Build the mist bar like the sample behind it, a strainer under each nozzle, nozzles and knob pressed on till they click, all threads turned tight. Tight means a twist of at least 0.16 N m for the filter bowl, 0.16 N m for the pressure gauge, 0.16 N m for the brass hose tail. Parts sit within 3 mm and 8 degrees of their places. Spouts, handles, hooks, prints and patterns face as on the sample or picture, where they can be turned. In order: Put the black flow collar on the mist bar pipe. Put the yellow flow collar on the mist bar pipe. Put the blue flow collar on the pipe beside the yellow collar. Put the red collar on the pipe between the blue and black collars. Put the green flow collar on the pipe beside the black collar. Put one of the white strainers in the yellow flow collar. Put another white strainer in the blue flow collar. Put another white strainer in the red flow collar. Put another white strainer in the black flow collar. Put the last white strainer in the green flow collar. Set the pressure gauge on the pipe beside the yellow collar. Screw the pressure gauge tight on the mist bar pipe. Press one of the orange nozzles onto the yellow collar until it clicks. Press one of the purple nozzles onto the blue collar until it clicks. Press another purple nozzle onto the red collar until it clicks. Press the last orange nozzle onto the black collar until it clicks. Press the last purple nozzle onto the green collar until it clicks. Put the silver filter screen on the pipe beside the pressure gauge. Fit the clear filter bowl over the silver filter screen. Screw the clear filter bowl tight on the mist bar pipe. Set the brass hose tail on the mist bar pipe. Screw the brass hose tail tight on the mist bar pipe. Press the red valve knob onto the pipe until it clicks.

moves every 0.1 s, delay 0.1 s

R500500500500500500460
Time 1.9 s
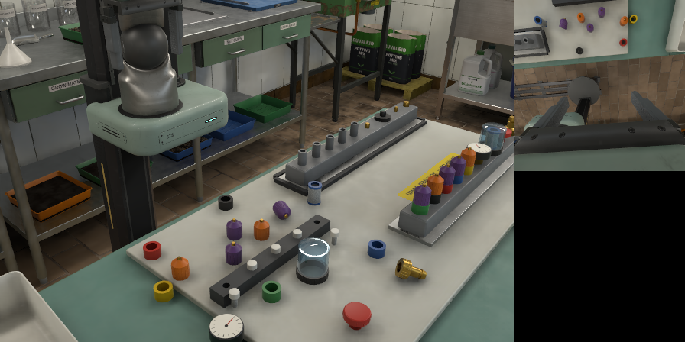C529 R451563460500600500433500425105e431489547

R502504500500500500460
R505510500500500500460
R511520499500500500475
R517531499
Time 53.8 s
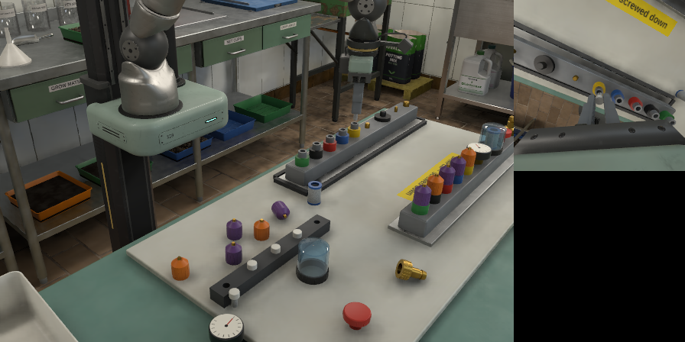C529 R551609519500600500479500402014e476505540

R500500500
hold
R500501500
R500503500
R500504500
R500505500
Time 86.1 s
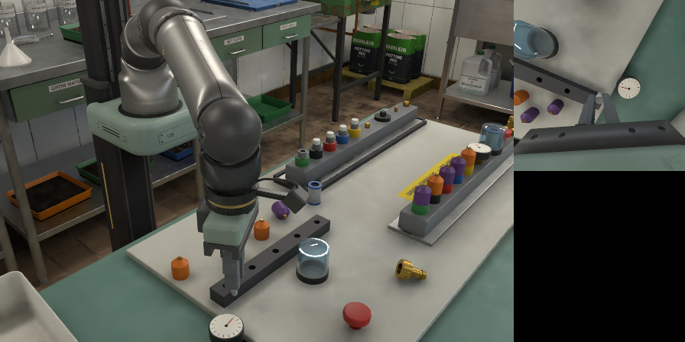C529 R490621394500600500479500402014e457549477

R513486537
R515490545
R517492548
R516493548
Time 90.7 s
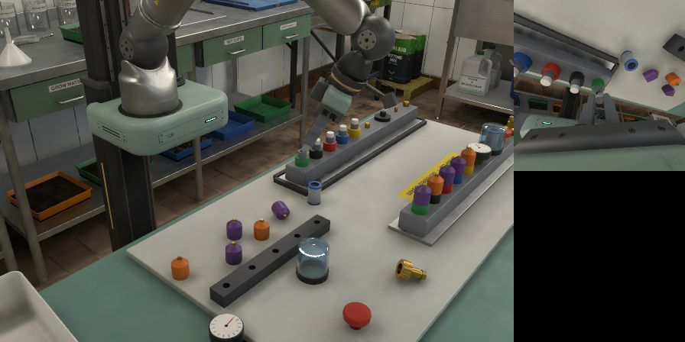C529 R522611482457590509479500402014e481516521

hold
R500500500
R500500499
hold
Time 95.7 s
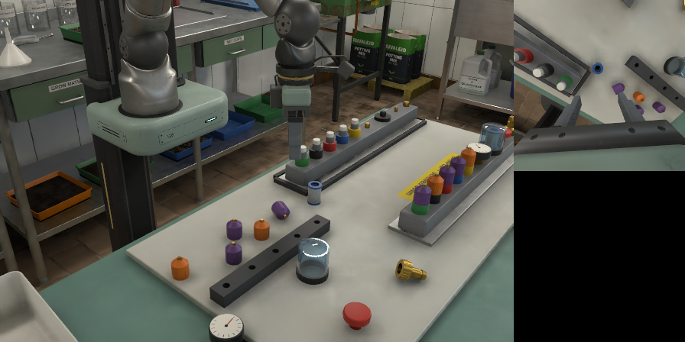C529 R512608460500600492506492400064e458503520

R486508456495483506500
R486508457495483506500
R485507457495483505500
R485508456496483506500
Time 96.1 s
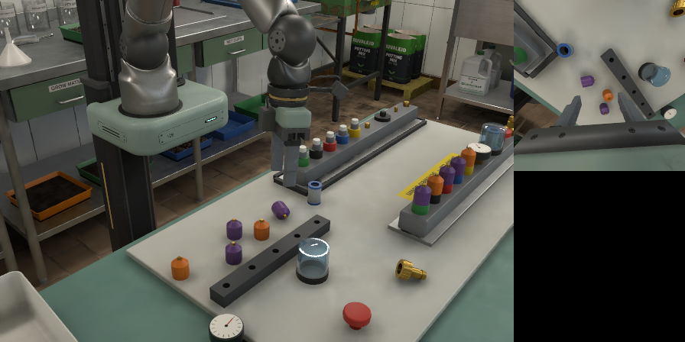C529 R505612438494598483536486408064e459509510

R486508456496483507500
R486508457496483507500
R486507457496483507500
R486507456496484507500
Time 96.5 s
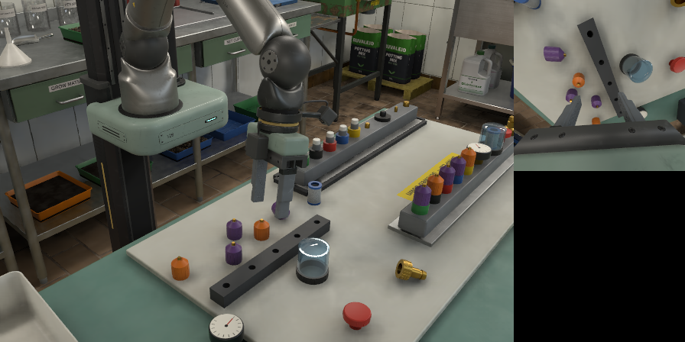C529 R499616418489596476560487421064e460517500

R486508456496484507500
R485508457497484508500
R486507457497484509500
R486508456497484509500
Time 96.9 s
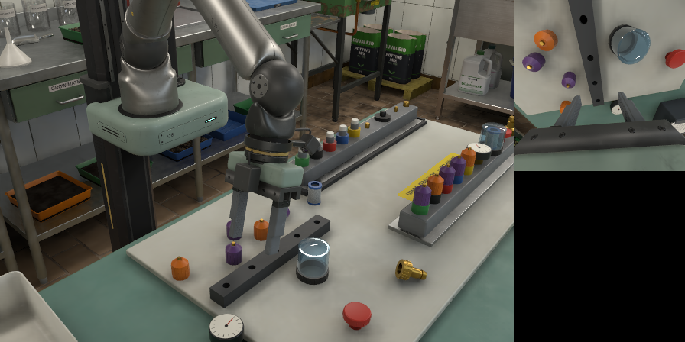C529 R494619401484594469577492436064e460528490

R486508455497484509500
R486509456498487507500
R487510458499491505500
R490511467499495503500
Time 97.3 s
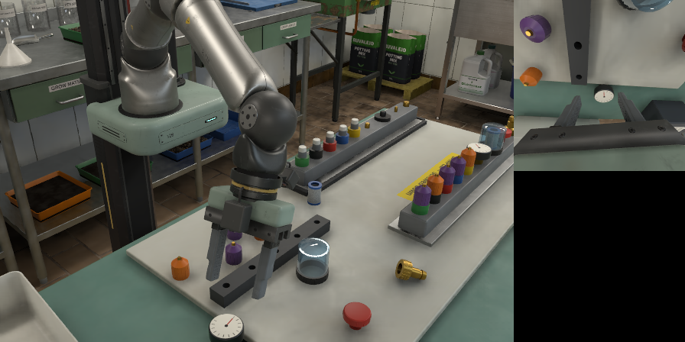C529 R488622382481591463588500453064e459544480

R494512481499498501500
R498507493
R499503498
hold
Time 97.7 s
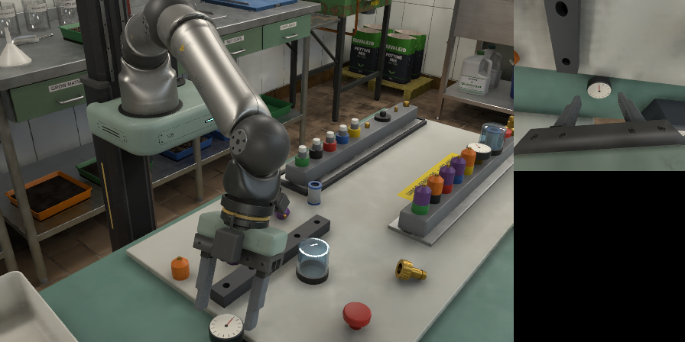C529 R487626377480591462589500455064e459551477

hold
R501501500
R501507500
R500514500
R500517500
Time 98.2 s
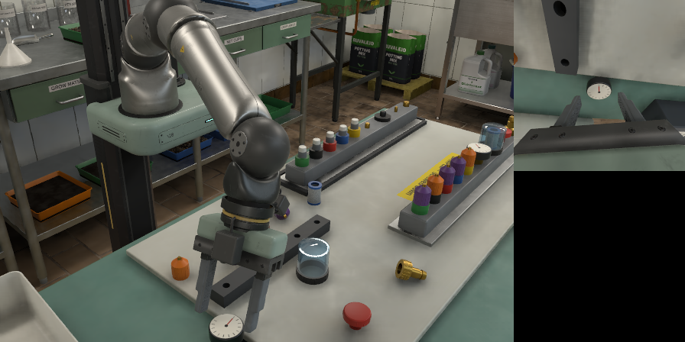C529 R487628377480591462589500454064e459552477

R501515500
R501509501
hold
hold
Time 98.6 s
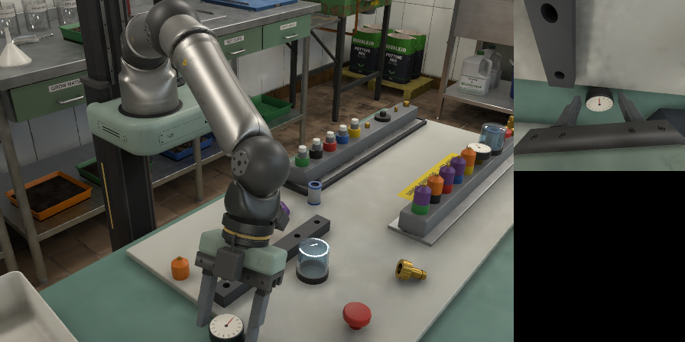C529 R487633377480591462589500454064e460554476

hold
R500500500500500500460
R500500500500500500460
R500500500500500500460
R500500500500500500490
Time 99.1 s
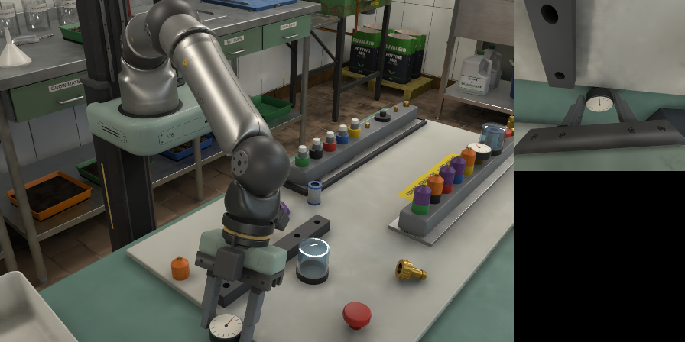C529 R487633377480591462589500454046e460554476

R500500500500500500490
R500500500500500500490
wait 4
R500492500
R500483501
R504470508500499500500
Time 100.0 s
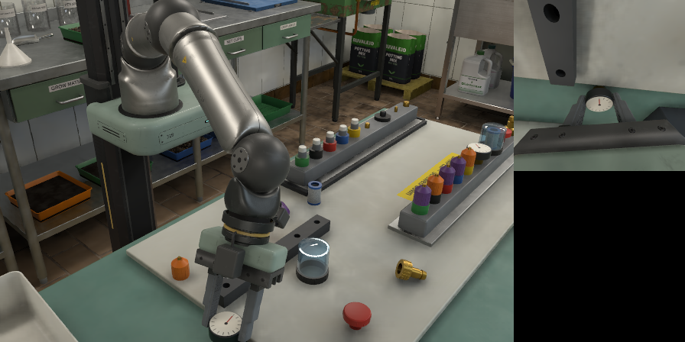C529 R487628377481591462589500455046e460552477

R509464518500498500500
R516467531500497500500
R521477542501496500500
R524486547501494500500
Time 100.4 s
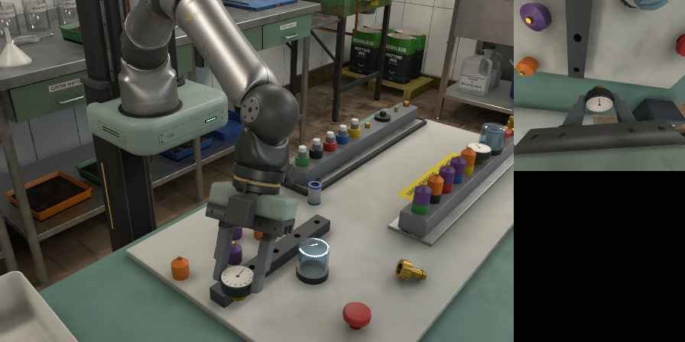C529 R493616390483591461591500459046e460534486

R525491548501493500500
R524494548502493500500
R524495549502493500500
R525495549501493500500
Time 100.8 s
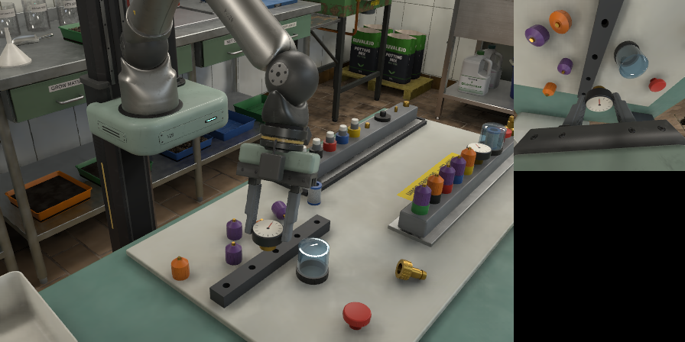C529 R505613414487591461596500470046e461520498

R526495549500493500500
R525496549501494500500
R525495549501494500500
R525495548501493500500
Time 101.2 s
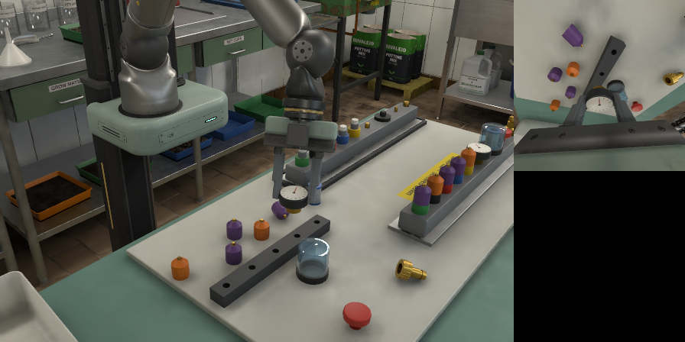C529 R514611434491591460598500479046e463511510

R525495549501493500500
R525496548500493500500
R525496549500493500500
R525495549500493500500
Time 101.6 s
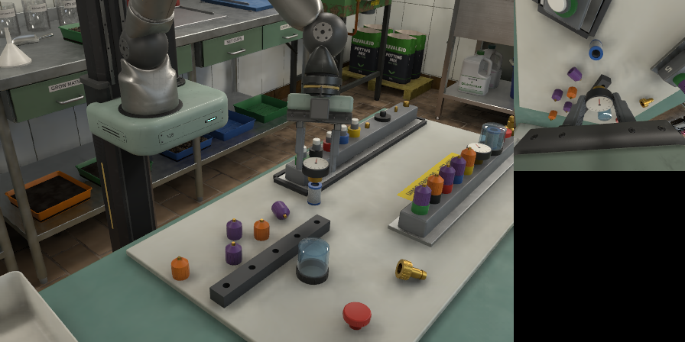C529 R527609458496591460600500491046e465506521

R525495548500493499500
R525495548500493500500
R525495549500493500500
R525495549500493500500
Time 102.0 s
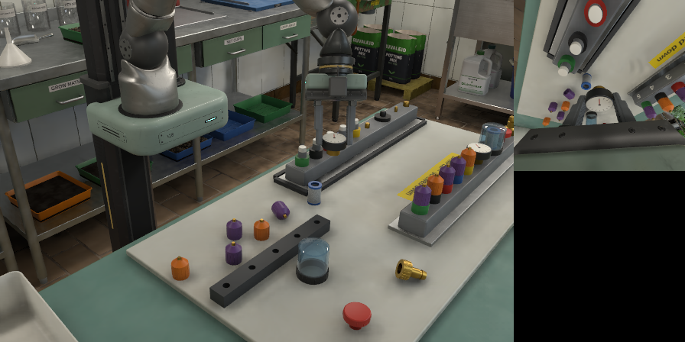C529 R537607480501591459600500502046e467502530

R524495548500493500500
R525495548500493500500
R525496548500494500500
R526496549500493500500
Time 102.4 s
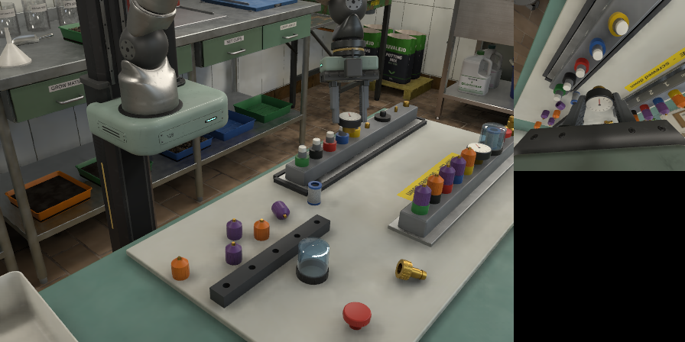C529 R548605502505591459599500512046e470501537

R525496549499493500500
R525499549499494500500
R524504547500495500500
R520515539500496500500
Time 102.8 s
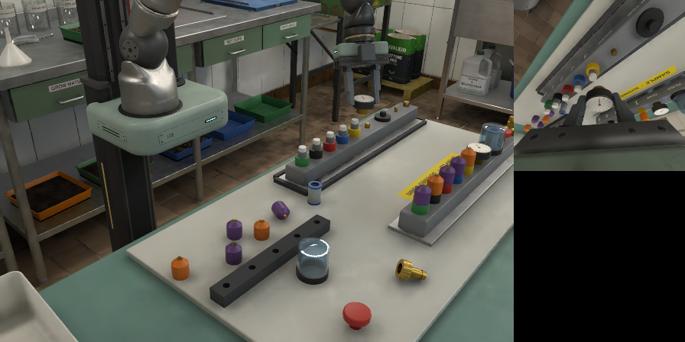C529 R557605521508591459598500520046e476503543

R514524529
R509523515
R503516504
R500508500
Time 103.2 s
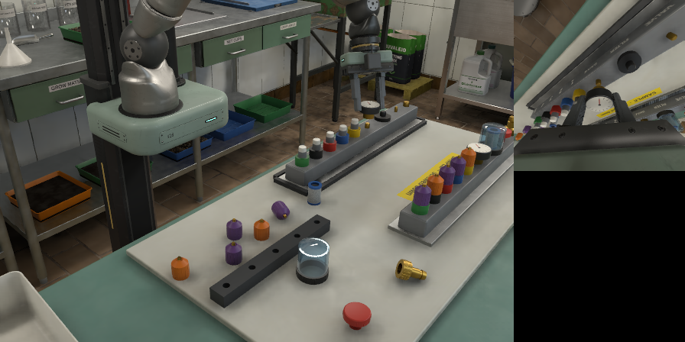C529 R561614529509591459598500522046e483508545

hold
hold
hold
R499501500
R499502500
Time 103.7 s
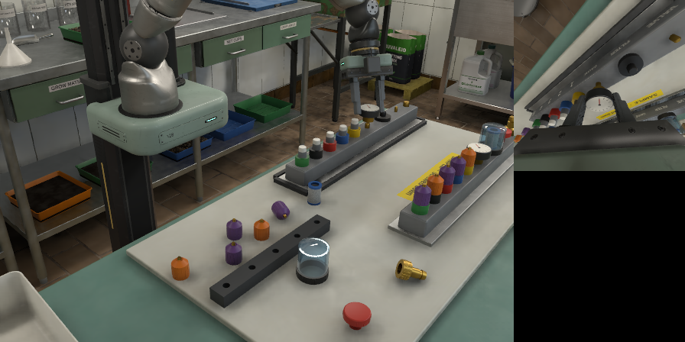C529 R561615529509591459598500522046e483508545

R500503500
R500504500
R500505500
R500505500
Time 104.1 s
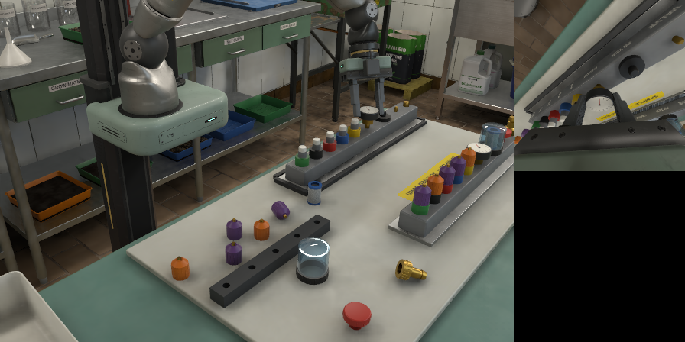C529 R561617529509591459598500522046e484509545

R500505500
R500505500
hold
hold
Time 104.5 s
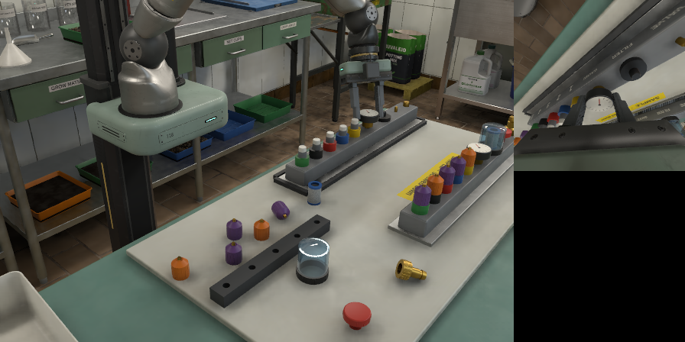C529 R561618529509591459598500522046e485509545

R500500500
hold
hold
hold
R500500500500500500514
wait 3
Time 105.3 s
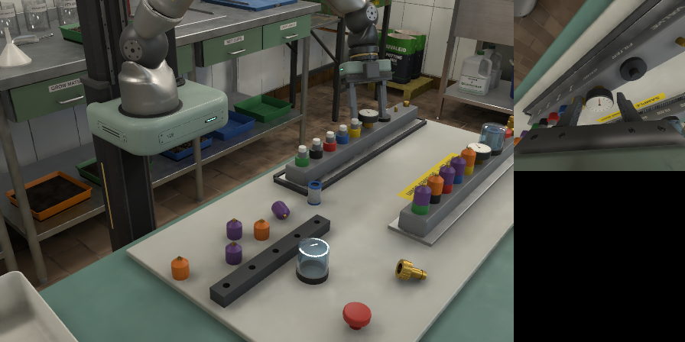C529 R561618529509591459598500522060e485509545

R500498500
R500488500
R500480500501499500500
R500484500507498502500
R500493500513497504500
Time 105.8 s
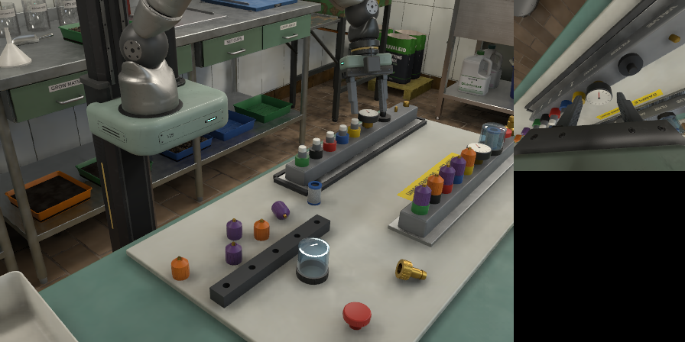C529 R561612529509591461597500523060e481507544

R500497499516497505500
R500497500516497504500
R500497500515497503500
R500497501514497503500
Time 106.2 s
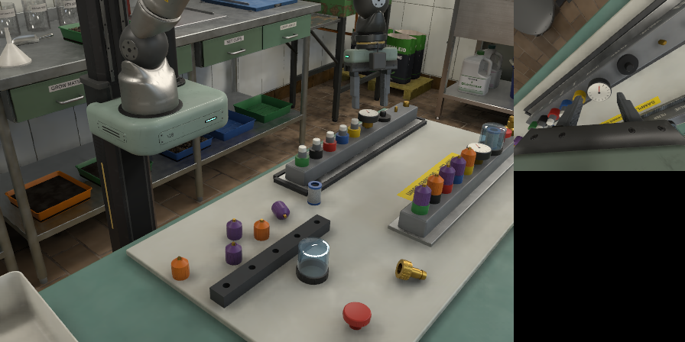C529 R561610529504599486596501528060e480509534

R500497501512497503500
R499498501510498502500
R499504501
R500507500
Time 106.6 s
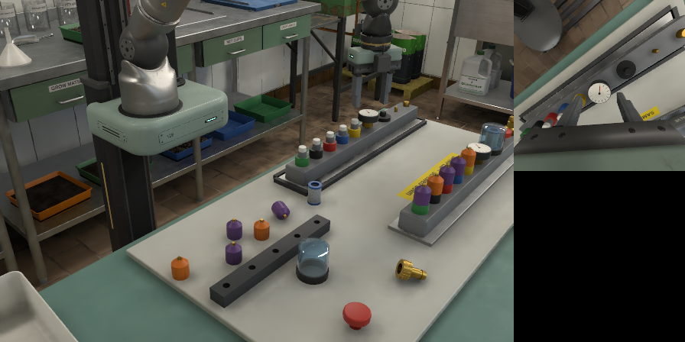C529 R561610529501600500595499531060e479511528

R500506501500500501500
hold
R500500500500500500500
hold
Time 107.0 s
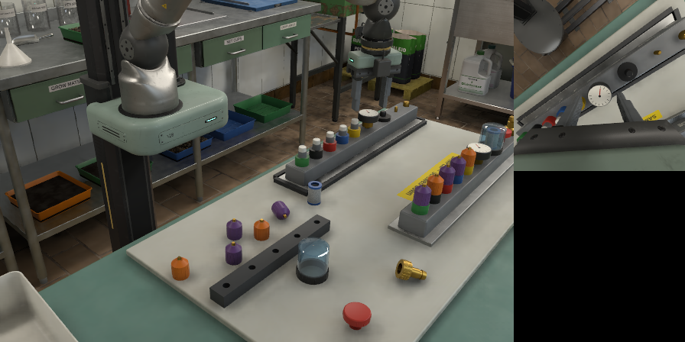C529 R561611530500600500595500531060e480512528

R500501500
R500505500
R500509500
R500512500
R500514500
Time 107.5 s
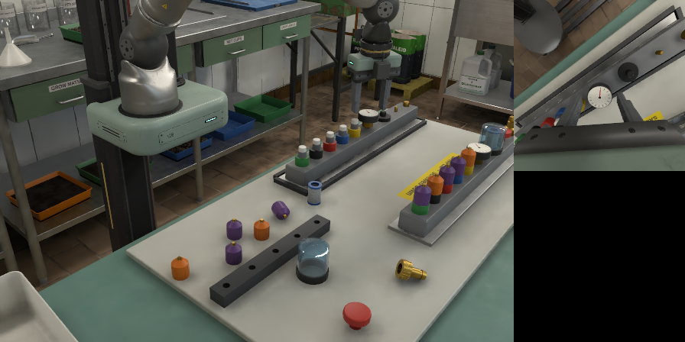C529 R561614530500600500595500531060e481513527

R500512500
R500508499
hold
R500501500
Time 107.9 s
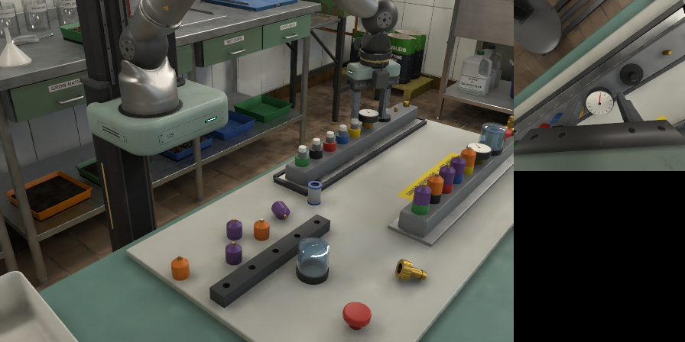C529 R561619530500600500595500531060e483514526

hold
hold
R500500500500500500460
R500500500500500500460
R500500500500500500460
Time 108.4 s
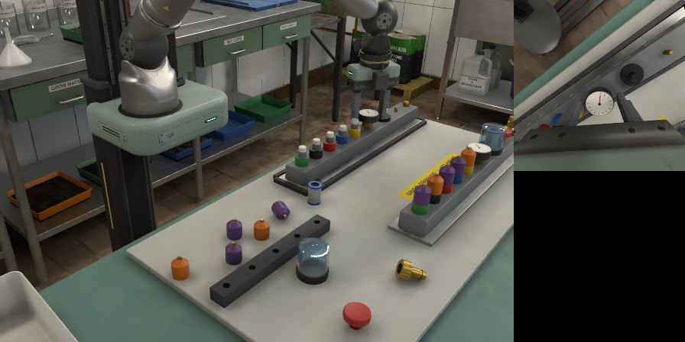C529 R561619530500600500595500531047e483514526

R500500500500500500490
R500500500500500500490
R500500500500500500490
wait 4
R500499500500498500500
R500497500500497500500
R500496500500495500500
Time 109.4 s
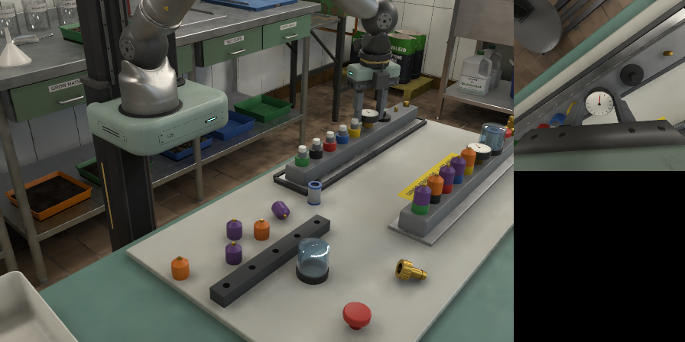C529 R561619530500600500594500533046e483514526

R500494500500494500500
R500491500500495500500
R499490500500497500500
R500496500500509500500
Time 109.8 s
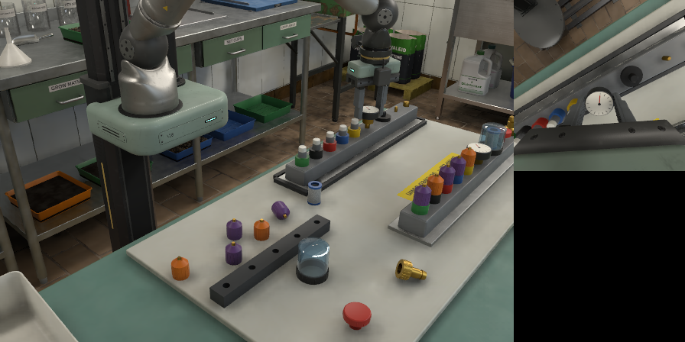C529 R561616530500600500592500540046e482513526

R500499500500518500500
R500499500500514500500
hold
R500500500
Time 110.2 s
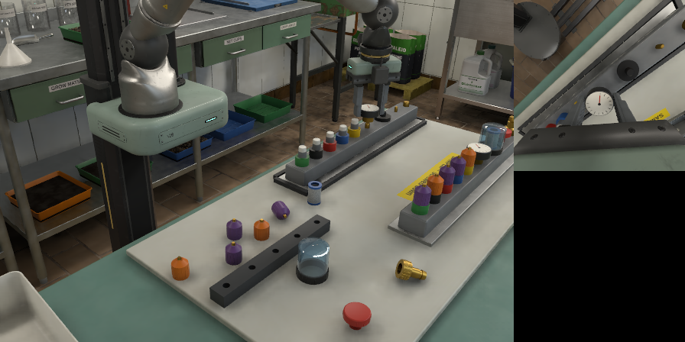C529 R561616530500600500597500522046e482513528

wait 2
R500500501
R500501501
R500502501
R500502500
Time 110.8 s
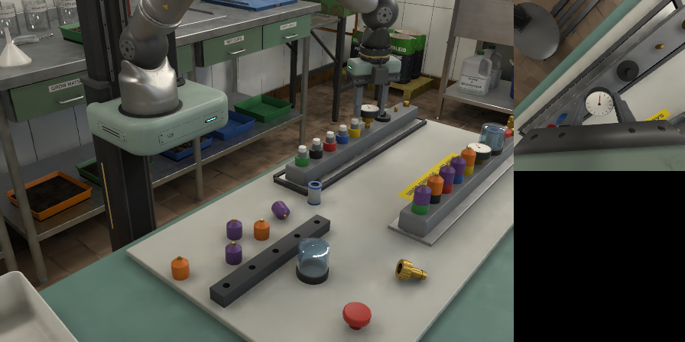C529 R561616530500600500597500522046e482513528

R500503500
R500505500
R500506500
R500506500
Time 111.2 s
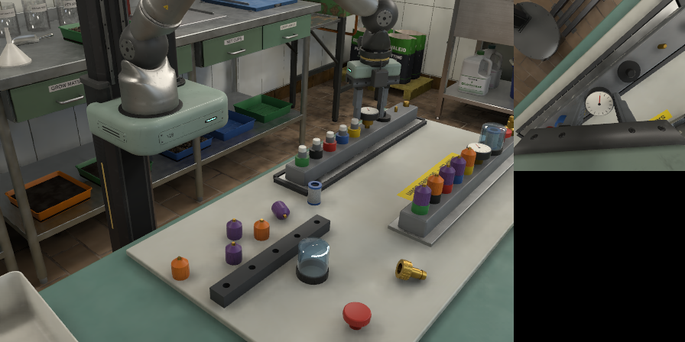C529 R561618530500600500597500522046e483514527

R500505501
R500503501
hold
hold
R500503501500522500500
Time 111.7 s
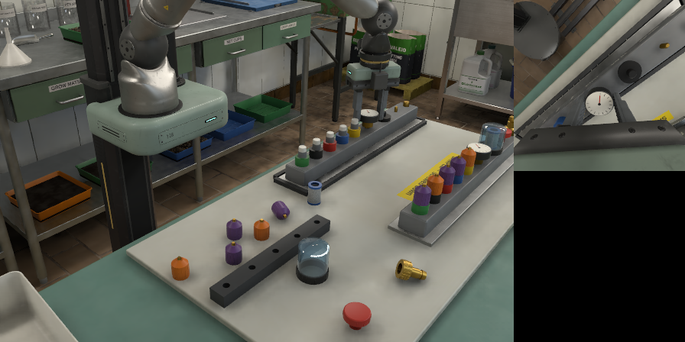C529 R561619530500600500597500522046e483514527

R500503500500545500500
R500503500500553500500
R500503500500554500500
R500503500500554500500
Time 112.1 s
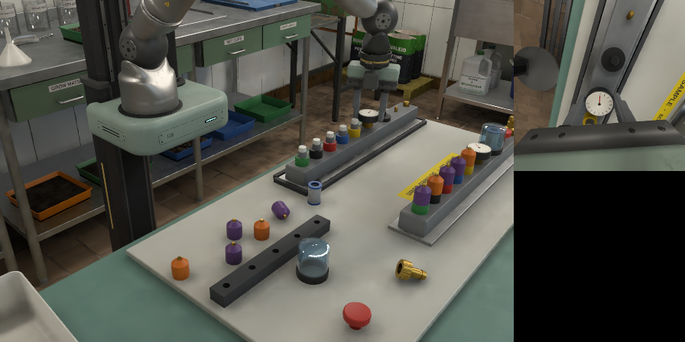C529 R561619530500600500587500451046e484512534

R500503500500555500500
R500503500500555500500
R500503500500554500500
R500503500500554500500
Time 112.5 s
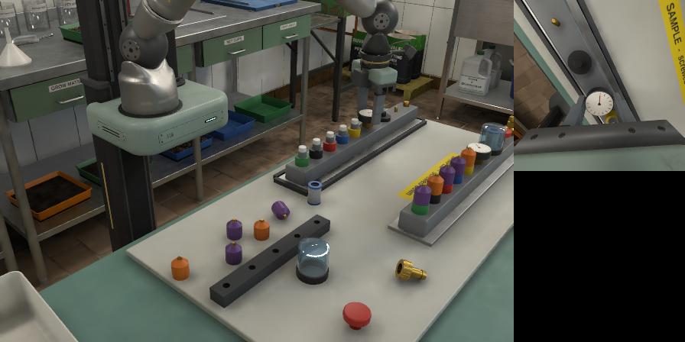C529 R561619530500600500514500401046e486511540

R499503500500554500500
R499503500500555500500
R499503500500555500500
R499503500500554500500
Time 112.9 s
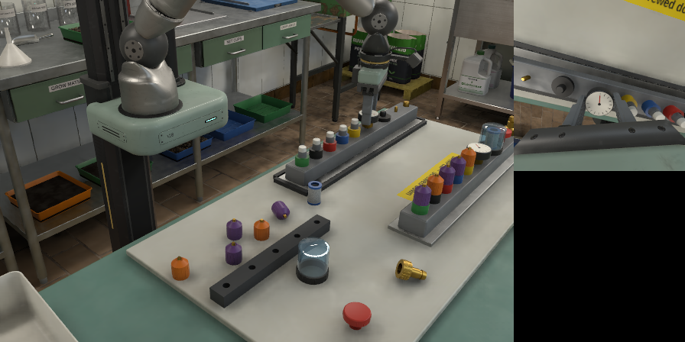C529 R561619530500600500436500423046e487511547

R499502500500554501500
R499502500500554501500
R499502500500554500500
R499502500500554500500
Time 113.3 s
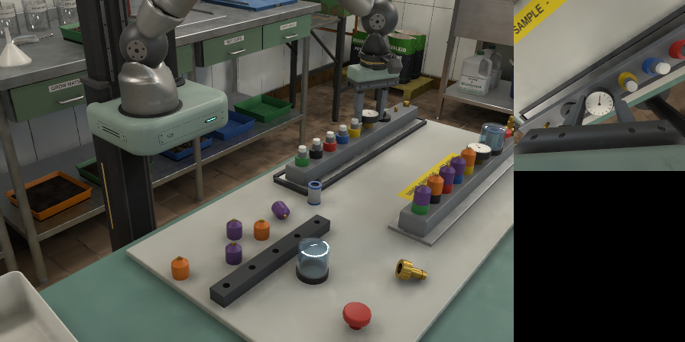C529 R561619529500600500400500494046e489511554

R499502500500554500500
R499502501500554500500
R499502501500555500500
R499502501500555500500
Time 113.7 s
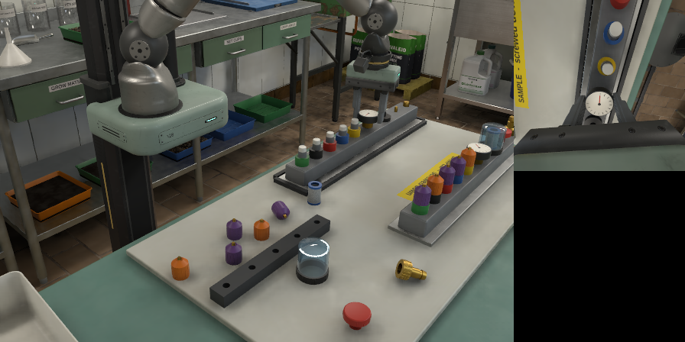C529 R561619530500600500427500569046e490512561

R499502501500554500500
R499502501500554500500
R499502501500554500500
R499502501500555501500
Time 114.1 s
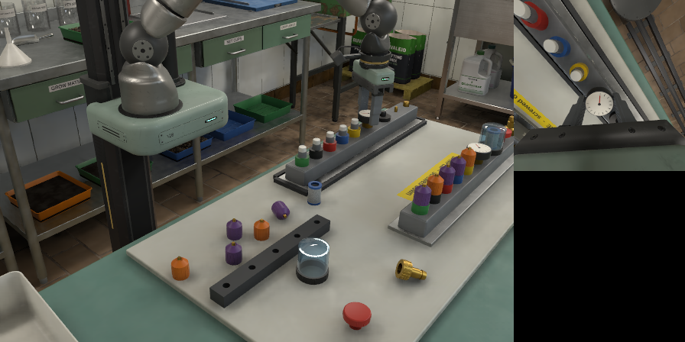C529 R561619530501600500490500600046e492515568

R500502501500551501500
R500502501500531500500
R500502501500511500500
hold
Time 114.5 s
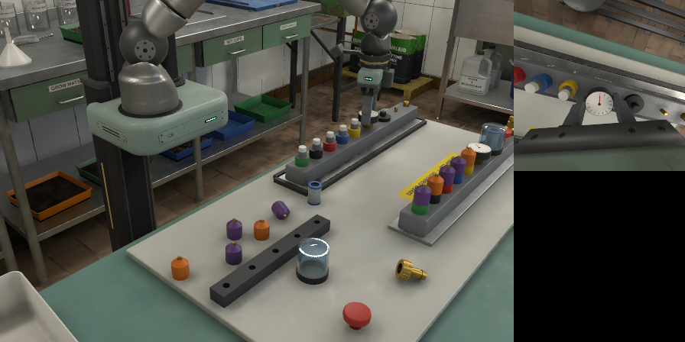C529 R561619530500600500538500593046e494517572

hold
R500500500
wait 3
R500500500500500500510
hold
hold
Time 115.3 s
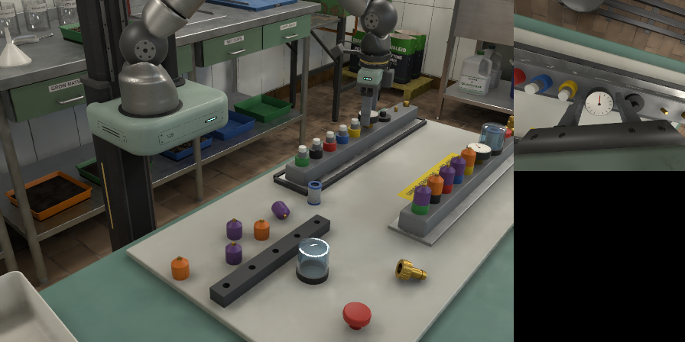C529 R561619530500600500538500593056e494517572

hold
R500500500500492500500
R500501500500472500500
R499502500500456500500
R500501500500450500500
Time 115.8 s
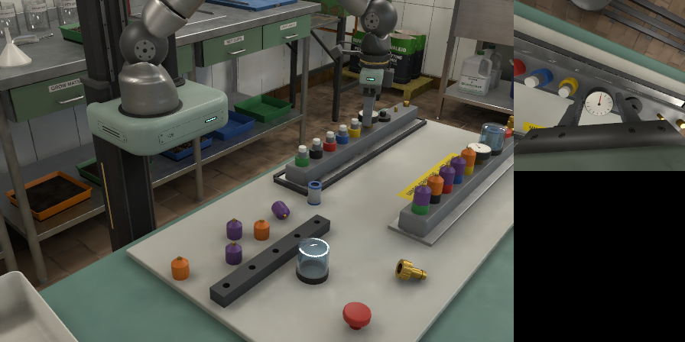C529 R561620530500600500501500600056e493515569

R500500501500448500500
R500500500500448500500
R500500500500449500500
R501500500500449500500
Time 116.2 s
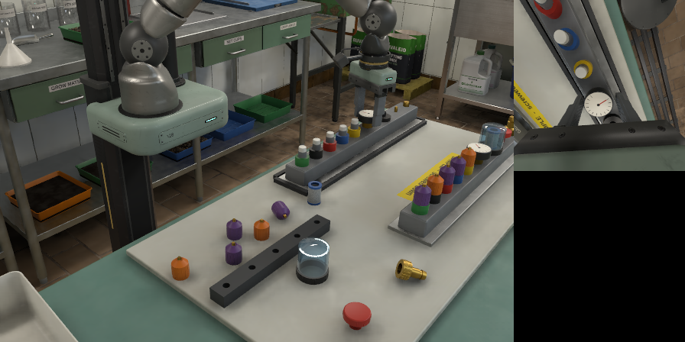C529 R561620530500600500429500571056e491513562

R500500500501449500500
R500500500501449501500
R500500500500449500500
R500500500500448500500
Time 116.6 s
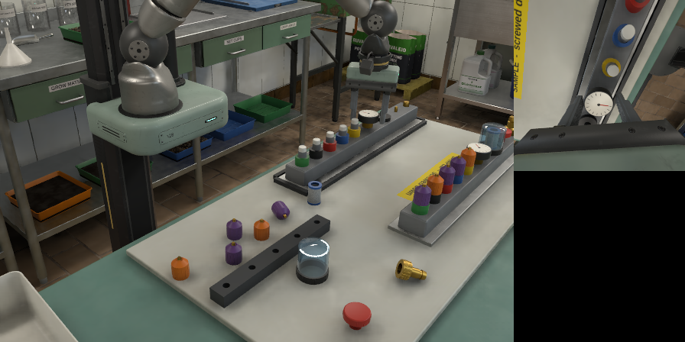C529 R561620530500600500400500510056e489512555

R500500500500448500500
R500500500500449500500
R500500500500449500500
R500500500500449500500
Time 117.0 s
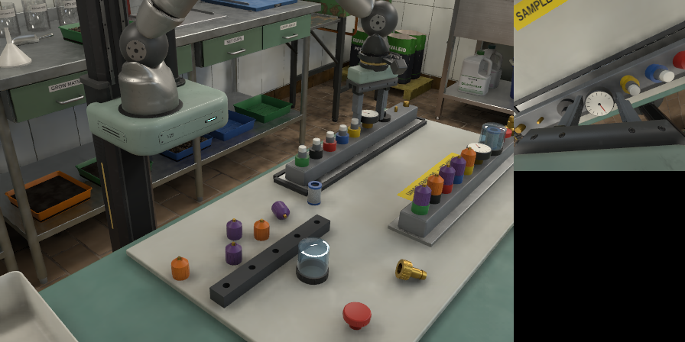C529 R561620530500600500423500436056e488511548

R500500500500449500500
R500500500500449500500
R500501500500449500500
R500501500500449500500
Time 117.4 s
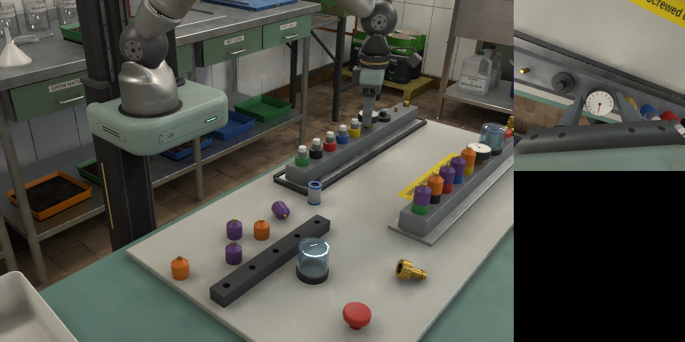C529 R561620530500600500501500400056e486511542

R500500500500449500500
R500500499500449501500
R500500500500448501500
R500500500500448500500
